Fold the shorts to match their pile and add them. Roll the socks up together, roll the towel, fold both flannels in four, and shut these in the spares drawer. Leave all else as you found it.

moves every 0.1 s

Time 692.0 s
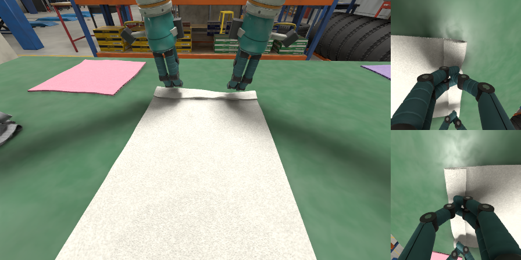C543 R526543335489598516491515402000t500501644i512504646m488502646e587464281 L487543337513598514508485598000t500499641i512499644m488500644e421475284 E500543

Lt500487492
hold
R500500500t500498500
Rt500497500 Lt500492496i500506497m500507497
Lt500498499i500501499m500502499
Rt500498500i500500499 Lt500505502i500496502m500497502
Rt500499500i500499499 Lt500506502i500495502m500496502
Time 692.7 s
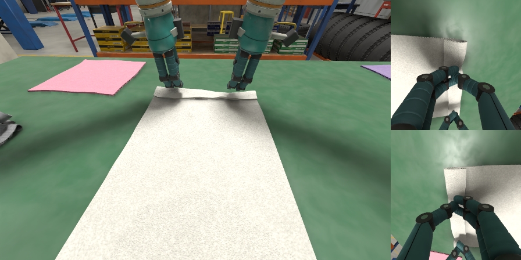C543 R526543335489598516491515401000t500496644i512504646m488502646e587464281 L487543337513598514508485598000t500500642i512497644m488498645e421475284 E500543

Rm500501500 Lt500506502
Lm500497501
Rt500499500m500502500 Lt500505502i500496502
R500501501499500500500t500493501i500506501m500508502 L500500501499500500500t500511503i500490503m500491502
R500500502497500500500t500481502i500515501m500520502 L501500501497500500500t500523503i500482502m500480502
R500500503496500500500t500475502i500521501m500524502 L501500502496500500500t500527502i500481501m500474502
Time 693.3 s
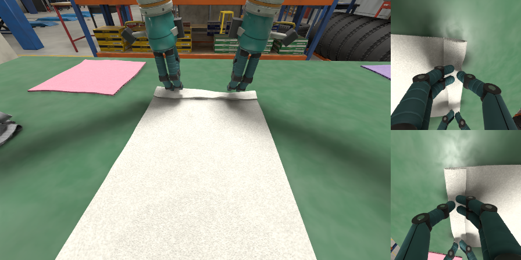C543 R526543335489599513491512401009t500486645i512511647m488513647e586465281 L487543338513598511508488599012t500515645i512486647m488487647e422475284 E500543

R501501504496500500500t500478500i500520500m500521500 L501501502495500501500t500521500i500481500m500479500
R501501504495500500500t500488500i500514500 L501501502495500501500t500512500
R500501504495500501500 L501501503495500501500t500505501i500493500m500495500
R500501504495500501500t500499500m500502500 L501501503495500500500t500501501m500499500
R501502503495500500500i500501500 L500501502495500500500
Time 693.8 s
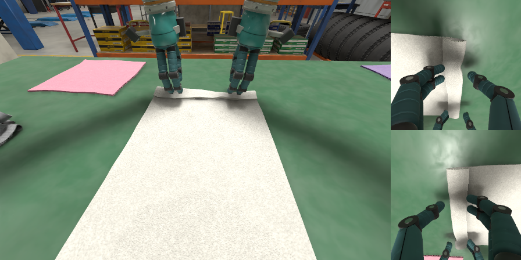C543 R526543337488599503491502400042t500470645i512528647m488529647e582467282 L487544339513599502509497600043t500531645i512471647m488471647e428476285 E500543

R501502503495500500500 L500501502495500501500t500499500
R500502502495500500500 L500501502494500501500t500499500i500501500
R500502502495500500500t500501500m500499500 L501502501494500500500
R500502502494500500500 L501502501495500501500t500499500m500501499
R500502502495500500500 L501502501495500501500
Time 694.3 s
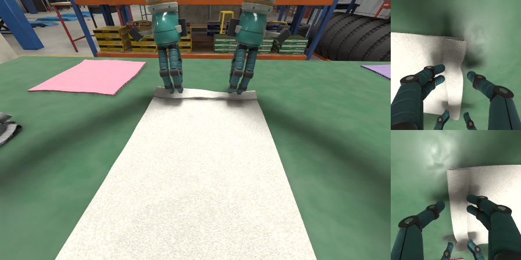C543 R526544338488599493491492401041t500471645i512528647m488528647e576469284 L488544339511599491509508599041t500530645i512472647m488471647e435476285 E500543

R500503501496500500500 L500503501495500500500
R500506500497500500500 L500505500497500500500
R500508500 L500508500
R500509500 L499511500
R500510500 L500511500
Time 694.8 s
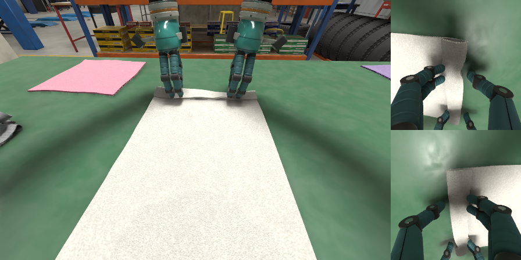C543 R526548338487599490491488401040t500471645i512528647m488528647e573472284 L488548339511599487509512599040t500530645i512472647m488472646e440478285 E500543

R500507500
L500502500
hold
Li500500499
Ri500499500
hold
Rt500505501i500494500m500493500 Lt500495500i500506500m500505500
R500502498499500501500t500509500i500491500m500491500 L500502499499500500500t500489500i500511500m500512500
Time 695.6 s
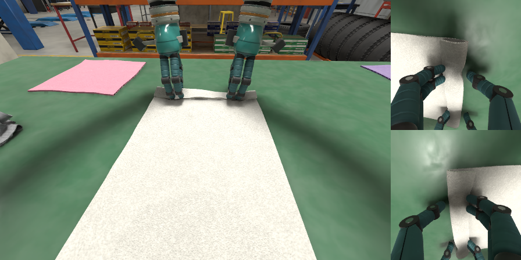C543 R526549338487599490491489401036t500473646i512526647m488526647e572473284 L488549339511599487509512599037t500527645i512474646m488474646e441479285 E500543

R500502497498500501500t500507499i500494499m500494499 L499503497498500500500t500489500
R500502497498500500500t500516495i500487496m500487496 L499503497498500500500t500497500i500502500m500503500
R500502498498500500500t500523490i500481493m500481493 L500502497498500500500t500489496i500509497m500509497
R500501498498500500500 L500502497497500501500t500481492i500516495m500515494
R500500498498500500500t500514494i500487496m500487496 L500502497497500500500t500479491i500517495m500517494
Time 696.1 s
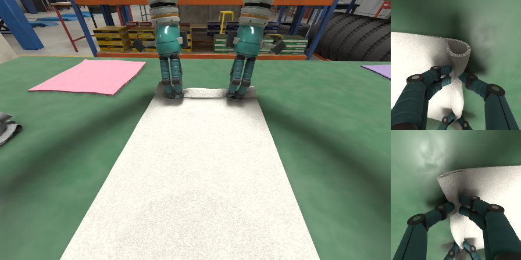C543 R526550337487598486491484402006t500489641i512513643m488512643e572474284 L488550338510598483509516598006t500511641i512487644m488488644e442480285 E500543

R500499498498500500500t500511496i500490498m500490497 L500500498498500500500t500486494m500512496
R500500498498500500500t500507498i500494499m500494499 L499501498t500491497i500508498m500508498
R500500498t500502500i500498500m500498500 L499501498499500500500t500494498i500505499m500505499
Rt500498501i500500501m500501501 Lt500496500i500502500m500503500
Rt500498502i500501502 Lt500498500i500501500m500502500
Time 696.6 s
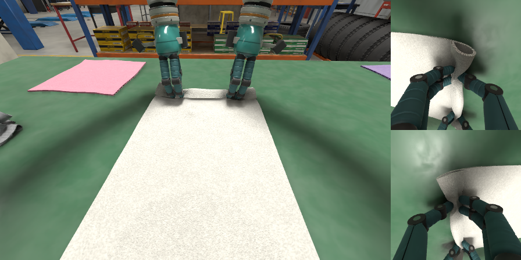C543 R526549336487598484491482402010t500486643i512513645m488513645e571474284 L488549337511598481509518598005t500511643i512489644m488488645e443480285 E500543

Rt500498501i500501501m500501501 Lt500500501i500499501m500501501
Lt500501501m500500501
Rt500501500 Lt500502501i500499501
R500501500502500500500t500504499i500498500m500497499 L500501500502500500500t500498499i500501500m500502499
R500500498508500499500t500510496i500493498m500493497 L500499500508500500500t500490496i500507498m500508497
R500498496513500499500t500517493i500488496m500487495 L500498499514500499500t500482491i500513495m500514494
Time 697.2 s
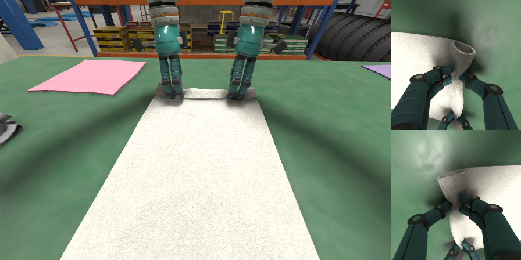C543 R526549335487599489491488401010t500486644i512513646m488513646e575472284 L488549337510599486509513599006t500512644i512488645m488488645e438479285 E500543

R500498495516500500500t500520490i500484493m500484493 L499497497516500498500t500481490i500515494m500515493
R500498495517500500500i500485494 L499498495516500497500
R500499495517500500500 L499498495517500497500m500514494
R500499494516499501500t500516492i500488495m500488495 L499498494517500497500
R500498493516499501500t500517491i500488495 L499498493516500497500t500484492i500510496m500512496
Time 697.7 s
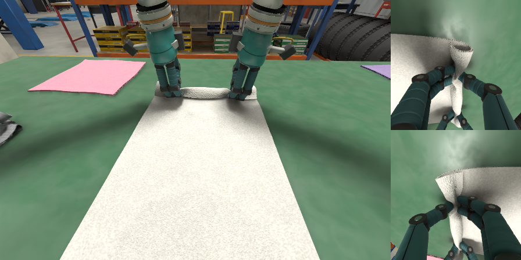C543 R526548333488597520492519402005t500488644i512510645m488509644e589466280 L487548335515597518508480598002t500511644i512491644m488490644e418477283 E500543

R500498492517500500500t500511495i500493498m500493498 L499498493516501497500t500487494i500508497m500509497
R500498492517500500500t500507497i500496499m500496499 L499498492517501497500t500493497i500503499m500504499
R500498491516499501500 L499498491516501496500t500493497
R499499490516499501500e511504494 L499498491515501497500
R500499492514499500500t500508497 L499499492513500498500
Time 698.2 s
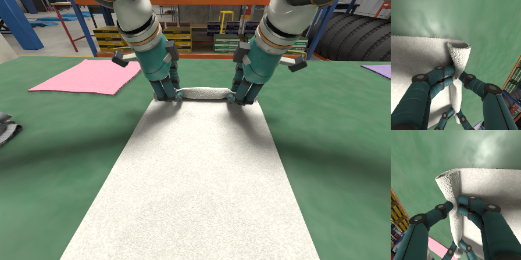C543 R526547329487586549493549413006t500487644i512511645m488510645e596466276 L487546331521586546508451587004t500512644i512491644m488490645e407479278 E500543

R500499496508499500500 L500500495508500498500
hold
hold
hold
hold
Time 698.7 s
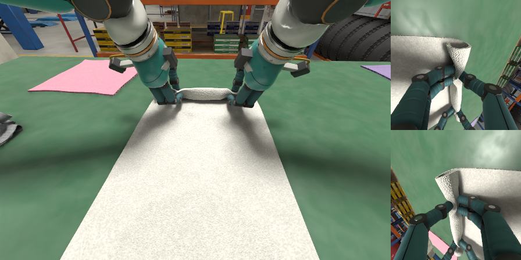C543 R526546328487582555493555417006t500487645i512511645m488510645e597467276 L487546330522582552507445583004t500512644i512491644m488490645e405481277 E500543

R499501496501501500500 L500500497501500500500
R499502492502501499500 L499501493502500501500
R500502491 L499502491
R500501491 L499501492
R500500495
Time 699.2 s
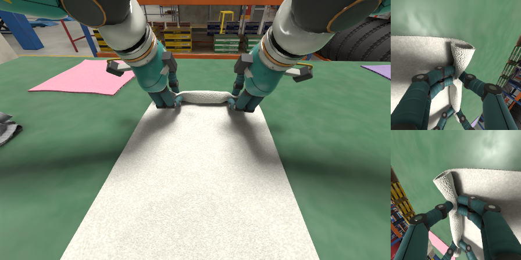C543 R525547325488581557493557418006t500487645i512511645m488510645e598469275 L487547327522582554507444582004t500512644i512491644m488490645e404482276 E500543

R500500498
hold
hold
R500500498494500501500 L500499498495500500500
R500499496489500501500t500503498i500499499m500500499 L499499496489500501500t500497498i500499500m500499500
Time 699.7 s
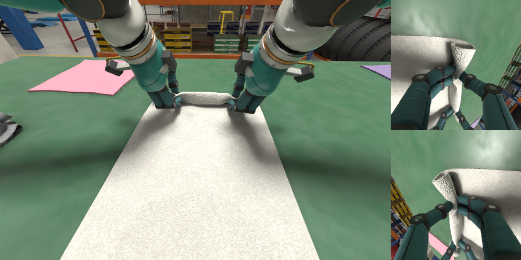C543 R525547323487585552492551415006t500487644i512511645m488510645e598468275 L486546326521584549507448585004t500512644i512491644m488490645e404482276 E500543

R500497496486500500500t500494500i500507501m500508501 L499499495486499502500t500507500i500491502m500492501e506485507
R500499495485501499500t500488501i500513501m500513501 L499500494485499503500t500513501i500485502m500486501
R500499494484501499500t500488501i500513501m500513501e492488504 L500499494484500503500t500514501i500485502m500487501
R499500494484500500500t500491501e492490504 L500499494484500502500t500510501i500491501m500490501
R499499495484500500500t500496500i500504500m500504500 L500499495485499503500t500504500m500496500
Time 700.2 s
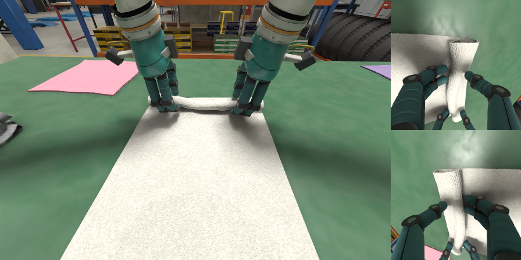C543 R525547320488596526492525403033t500474645i512525647m488525646e595462277 L486546322516596523508475597033t500526645i512476647m488476646e408475279 E500543

R499501494484500500500t500499500 L499501495485499503500m500499500
R499498497486500500500 L501498497486500502500
R500499497488500499500 L500499497487500502500
R500499498492500499500 L500500498492500502500
hold
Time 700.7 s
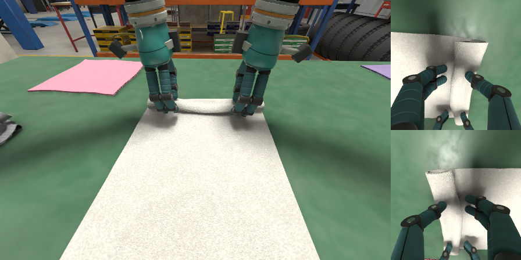C543 R525546318488599505492504400034t500474645i512525646m488525646e591462279 L486546320513599503508496600033t500526645i512476647m488475646e414475282 E500543

hold
hold
R500497498t500491500i500509500m500509500 L500496498t500509500i500490500m500491500
R500493497t500489500i500511500m500511500 L500493497t500511500i500488500m500489500
R500493499499500500500 L500493499499500500500
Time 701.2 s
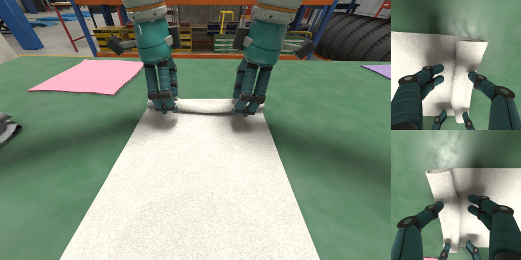C543 R525544317488599505492504400049t500466645i512532646m488532646e591461279 L486544319512599503508496600049t500534645i512467647m488468646e414474282 E500543

R500497501498500500500 L500496501498500500500m500494500
R500499507497500500500 L501499507497500500500
R500499512495500501500 L501500512495500501500
R501500513495500500500 L501500514495500501500
R501501512495500500500 L502500513495500500500
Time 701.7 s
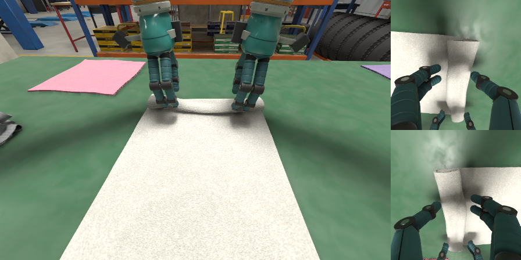C543 R525543321488599497492496400055t500463645i512536646m488536646e588463280 L486543324512599495508504600055t500537645i512464647m488464646e419474283 E500543

R500502508 L501502508497500500500
R500504504 L500505503
R500507501500501500500 L500508501
R500511501 L500510501500500500500
R500512501500500500500 L500511501
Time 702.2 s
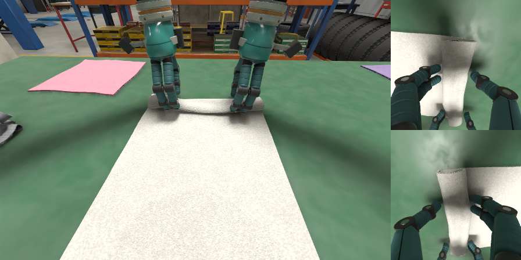C543 R525547323488599495491494401055t500463645i512536646m488536646e586466281 L487547326512599493509506599055t500537645i512464647m488464646e422476284 E500543

R500510501 L500511501
R500506500 L500506500
L500502500
hold
hold
R500501499499500500500t500504500i500496500m500496500 L500501498499500500500t500496500i500504500m500504500
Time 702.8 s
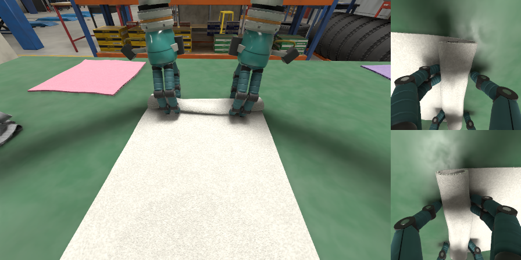C543 R525549323488599495491494401055t500463645i512536646m488536646e585467281 L487549326512599493509506599055t500537645i512464647m488464646e423478284 E500543

R500501497t500505500i500495500m500495500 L500501497i500505500m500505500
R500501496498500500500 L500501497499500500500t500496500i500505500
R500501497t500505500i500495500m500495500 L499501497t500496500i500505500m500505500
R499501497t500505500i500495500m500495500 L499501497498500500500t500496500i500505500m500505500
R499502496499500500500 L499502497t500496500i500505500m500505500
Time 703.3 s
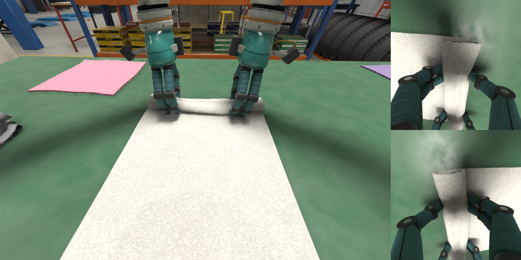C543 R525549322488599493491492401044t500468645i512530646m488530646e586467281 L486549324512599491509508599045t500532645i512470647m488470646e422478284 E500543

R500502496498500500500t500505500i500495500m500495500 L500502496498500501500t500496500i500505500m500505500
R500502496t500505500i500495500m500496500 L500502496498500501500t500496500i500505500m500505500
R500502496497500500500m500496500 L499502496498500500500t500496500i500505500m500505500
R500502496t500505500i500496500m500496500 L499502496498500500500t500496500i500505500m500505500
R500502496497500500500t500505500i500496500m500496500 L499502497497500501500t500496500i500505500m500505500
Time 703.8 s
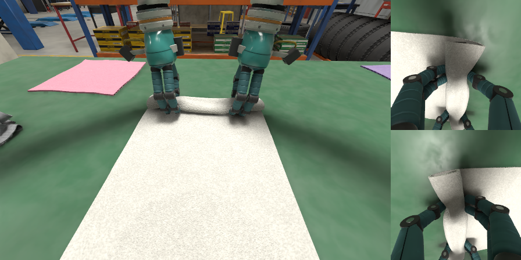C543 R525549320488599491491490401033t500473645i512523646m488524646e586468281 L486549323511599489508510599034t500528645i512477647m488477646e422478284 E500543

R500502496497500501500i500496500m500496500 L499502496496500501500t500496500i500505500m500505500
R500502496496500501500t500504500i500496500m500496500 L499502496496500500500i500505500m500505500
R500502496t500504500i500496500m500496500 L500502496t500496501i500505500m500505500
R500501495504500499500t500504500i500496500m500496500 L499501495504500500500i500505500m500505500
R500500494512500499500t500504500i500496500m500496500 L499500494512500499500t500496501i500505500m500505500
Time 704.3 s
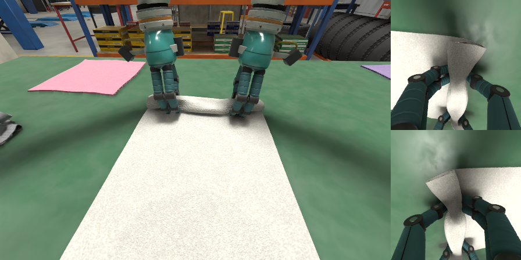C543 R525549318487599490492489401022t500479645i512518646m488518646e587467281 L486549321511599488508511599023t500524645i512484647m488484647e421478283 E500543

R500498495515500499500t500504500i500496500m500496500 L499498495515500498500t500495500i500505500m500505500
R500496497516500500500t500504500i500496500m500496500e512485495 L499497497515500498500t500494500i500505500m500505500
R500497497516500500500t500504500i500496500m500495500 L500497497516500498500t500494500i500505500m500505500
R500497496516500501500t500504500i500495500m500495500 L500497497516500497500t500494500i500505500m500505500
R500497494515499501500t500505500i500495500m500495500 L499497495515501497500t500494500i500506500m500505500
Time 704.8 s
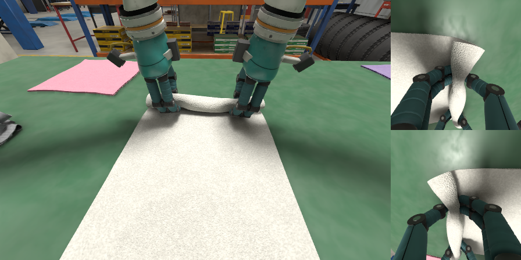C543 R525548317488597520492520402013t500484645i512513647m488513647e593461278 L486548319515597518508481598010t500518646i512490647m488490647e410475280 E500543

R500497493515499500500t500505500i500495500m500495500 L499496493515501497500t500493500i500506500m500506500
R500498492516500500500t500506500i500495500m500494500 L500496492516500497500t500492499i500507499m500506499
R500498491516500501500t500507499i500494499m500493499 L499498491516500497500t500497498i500507499m500507499
R499498490516499501500t500502499i500493499m500493499 L499498490515501497500t500497498i500508499m500508499e488507492
R499499491515499500500i500493499m500492499 L499498490514501497500t500489496i500507497m500506497e490508493
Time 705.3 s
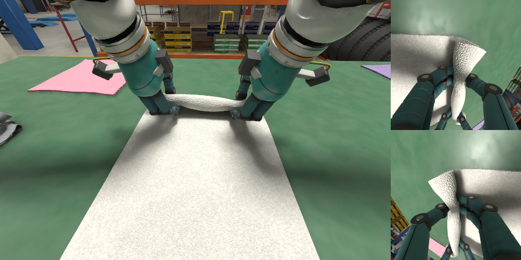C543 R524546313487587548493548412008t500485647i512510648m488510648e598464275 L486546315521587545508452588007t500518647i512494648m488494648e402478276 E500543

R499499495509500500500i500493499m500497499 L500499495509500498500t500478492i500512494m500512494e495506496
R500501498503500500500i500493499 L500501498503500500500t500470486i500517490m500517490
R500500501t500509497i500495498m500494497 Lt500470485i500519489m500518490
Rt500517492i500489494m500486494
Rt500525488i500483491m500480491
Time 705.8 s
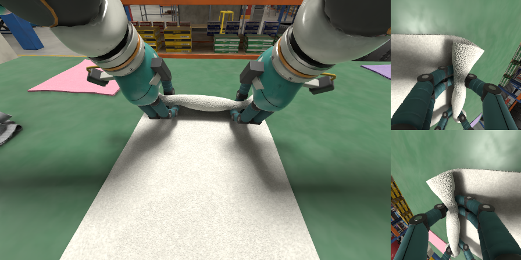C543 R524546312487582555493555417005t500484646i512505647m488507647e599466275 L485545314522582552507445583003t500515647i512494647m488495647e401479275 E500543

Rt500528486i500481490m500479490
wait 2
R500500502497500500500t500526487i500482491 L500500501497500500500t500473486i500519490
R500499502493500500500t500516492i500492495m500491495e497489502 L500499501493500501500t500482491i500509494m500508495
R500498500491500500500t500498498i500511499m500510499 L500499498491500501500t500501497i500490499m500489499
R500500496490501500500t500485499i500517499m500521499 L500501495490500502500t500515499i500483500m500482500
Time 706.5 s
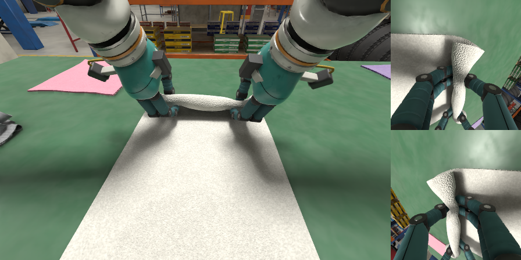C543 R524545312487587548493547412007t500485646i512508647m488509647e598463275 L486545314521587545508453588005t500515646i512492647m488492646e401477276 E500543

R500501494490501500500t500483500i500524500m500524500 L500501495490499502500t500518499i500479500m500479500
R499500494489500500500t500483500i500521500m500520500 L500500495490499502500t500518500i500479500m500479500
R499499495489500500500t500493500i500512500m500509500 L499500495490500502500t500508500i500488500m500488500
R499499494489500499500t500499500i500504500 L499499495489500502500t500502500i500495500m500495500
R500500494489500499500m500499500 L499499495489500502500t500499500
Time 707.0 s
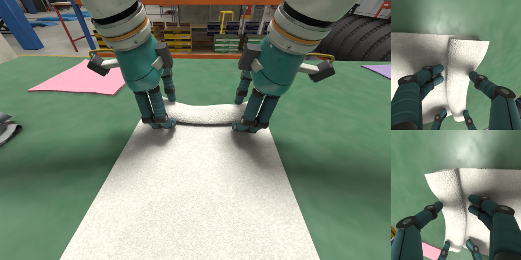C543 R524545308488595530492529405047t500467645i512531646m488531646e596459276 L485545310517595527508471595047t500533645i512469647m488469646e404474278 E500543

R500499495489500500500 L500499495489500502500
R499498495488501500500i500499500e495494502 L500499495488500502500t500499500
R499497495488501499500 L500498495488500502500
R499498495489500500500 L500497495489499502500
R499498495490500500500 L500498495490499502500
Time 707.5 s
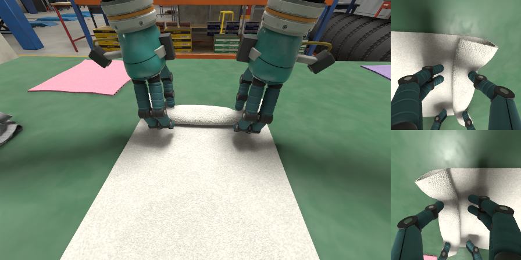C543 R523545305488599508491507401045t500468645i512531646m488531646e594458277 L485545307513599506508493599046t500532645i512469647m488469646e408473280 E500543

R500498495493500500500 L500499496493500501500
R500499496496500500500 L499499497496500501500
L499500498
L500500499
hold
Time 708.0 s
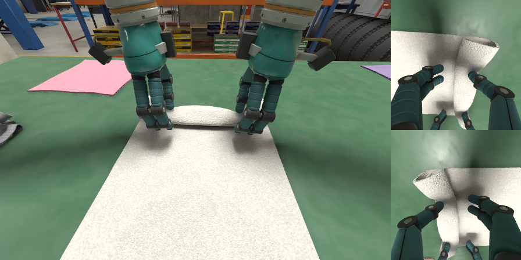C543 R523544303488599501491500400045t500468645i512531646m488531646e594458277 L485544305512599499508500600046t500532645i512469647m488469646e409473280 E500543

hold
R500496498t500496500i500504500m500504500 L500496499t500504500i500496500m500496500
R500493497t500493500i500506500m500507500 L500492497t500506500i500494500m500494500
R500492498i500506500m500506500 L500492498
R500494499499500500500t500496500 L500495500
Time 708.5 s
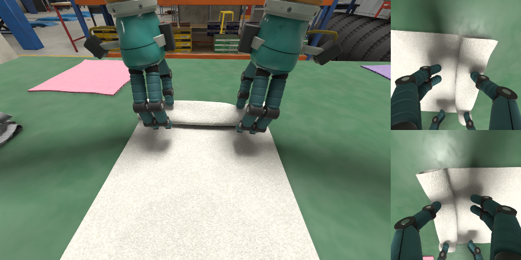C543 R523541302488599501491500400056t500463645i512536646m488536646e594456277 L485541305512599499508500600056t500537645i512464647m488464646e408471280 E500543

R500497503498500500500 L500497503498501500500
R500499508498500500500 L500499507497501500500
R500500512497500500500 L500500511497500500500
R501500514497500500500 L500500513497499500500
R501501514497500500500 L501500512497500500500
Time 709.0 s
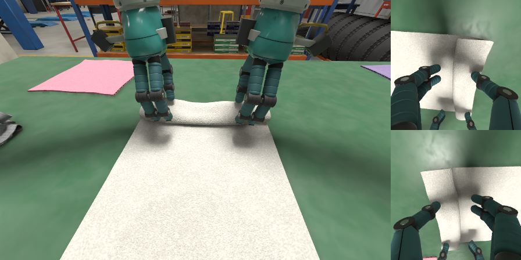C543 R524541307488599496491495401058t500462645i512537646m488537646e593457278 L485541309512599494508505600057t500538645i512464647m488463646e411471281 E500543

R500501512497500500500 L501501510497500501500
R501501507 L500502507
R501503503 L500504503
R500507501 L500507501
R500510501 L500509501
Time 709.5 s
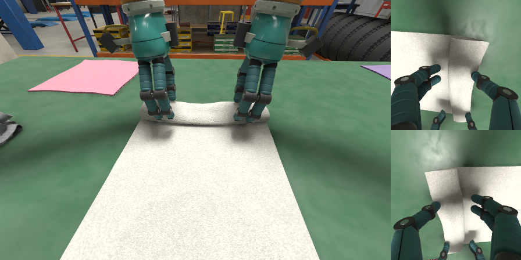C543 R524543310488599494491493401058t500462645i512537646m488537646e591459279 L485543312511599492508508599057t500538645i512464647m488463646e414473282 E500543

R500511501 L500511501
R500511501 L500512501
R500512501 L500511501
R500511500 L500510500
L500507499
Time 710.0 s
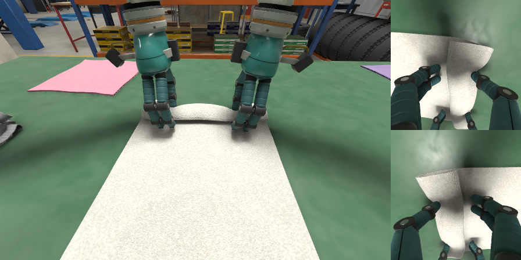C543 R524549311488599494491493401058t500462645i512537646m488537646e590463279 L485549312511599492508507599056t500537645i512464647m488463646e414476282 E500543

R500502500
hold
L500502500t500501500
Rt500495500i500504500m500504500 L500501500t500506501i500496500m500496500
R501499501501500500500t500493500i500505500m500505500 L500499501501500500500t500508501i500495500m500495500
R501496503502500500500t500493500 L500496502502500499500t500509501i500495500
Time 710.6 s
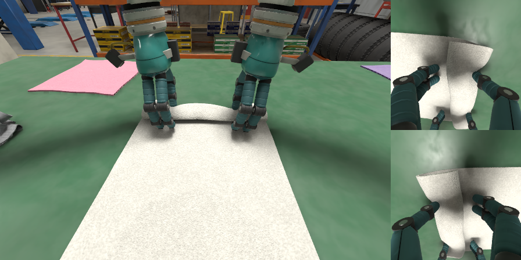C543 R524548311488599496491495401064t500458645i512540646m488540646e590463279 L485548313511599494508506600064t500542646i512460647m488460646e414476282 E500543

R500495505503500500500t500494500m500503500 L500495504503500499500t500507500
R500495506504499500500 L500495506504500500500t500503500
R501497509t500500501 L500497507t500498500
R501500511500500500500t500502500 L500500509
R500503508498500500500 L500503507498500500500
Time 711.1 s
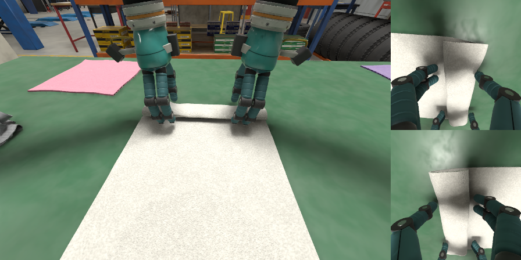C543 R524547316488599499492498400069t500456646i512541646m488542646e590462279 L485547317512599497508502600068t500544646i512458647m488459646e414475282 E500543

R500504505497500500500 L500504504497500500500
R500505502496500500500t500501500 L501505501497500500500
R500505500497500500500 L501505500497500500500
R500503500
L500501500499500500500
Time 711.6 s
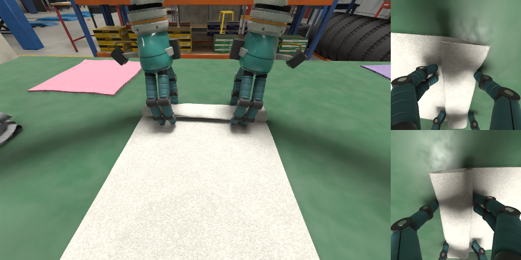C543 R524549316488599494492493401067t500457645i512541646m488542646e588464280 L485549317512599492508507599067t500543646i512458647m488459646e417476282 E500543

hold
Lt500499499
R500501500499500500500t500504500i500496500m500496500 Lt500496499i500504500m500504500
R499500500498500499500t500512500i500488500m500488500 L500500500498500502500t500488500i500512500m500512500
R499499499497500498500t500512500m500488500 L500500501497500503500t500488500
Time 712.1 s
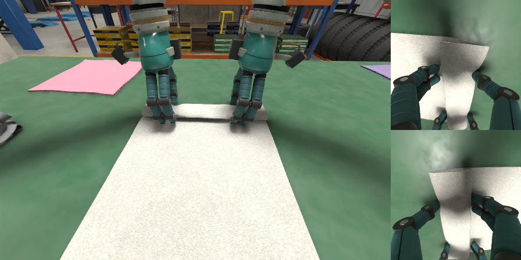C543 R524549316489599492492491401055t500463645i512535647m488536647e587465280 L485549317510599490508509599055t500537645i512464647m488465646e418476283 E500543

R500499500497500499500t500512500i500488500m500488500 L500499502497501502500t500488500i500512500m500512500
R500500501497500500500t500512500i500488500m500488500 Lt500488500i500512500m500512500
R500500501t500512500i500488500m500488500 L500500501499500500500t500488500i500512500m500512500
Rt500505499i500497499m500497499 Lt500495499i500504499m500503499
R500499500501500500500t500513495i500490497m500489497e500495500 L501499500t500486496i500511497m500510497
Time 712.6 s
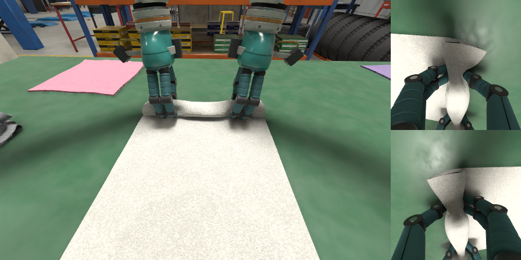C543 R524549316489599489492488401027t500478645i512522646m488522646e586465281 L485549317509599487509512599026t500522645i512478646m488478646e420476283 E500543

R500499500502500500500t500521491i500484494m500483494 L501498500502500500500t500479491i500517494m500517494
R500499500504500500500t500522491i500482494m500482494 L500498500504500499500t500478491i500518494m500518494
R501499500504500499500t500515494i500487496m500487496 L499499500504500499500t500486494i500513496m500513496
R501499500505500499500t500509497i500490497m500491497 L499499500505500500500t500491497i500509497m500509498
R501499500506500500500t500506499i500493499m500493499 L500499501506500500500t500494498i500507498m500506499
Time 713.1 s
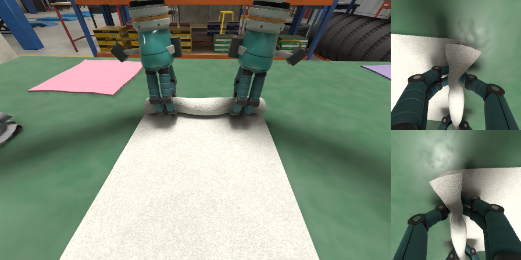C543 R524548317490599497492496400008t500489642i512514644m488514644e587462281 L485548318510599495509504600009t500512642i512486644m488487644e417475283 E500543

R500499500506500500500t500504500i500495499m500495499 L500499500507500499500t500496499i500505499m500504499e493494499
R500499500507500500500t500502500i500496499m500497499 L500499499507500499500t500498500i500503500m500502500
R500499499509500500500t500501501i500497500m500498500 L499499499508500499500t500499500i500502500m500501500
R500499498509500500500t500500501i500498500m500499500 L500499499509500498500t500500501i500501501m500500501
R500499499508500500500t500499500i500499500 L500500499508500498500t500500501
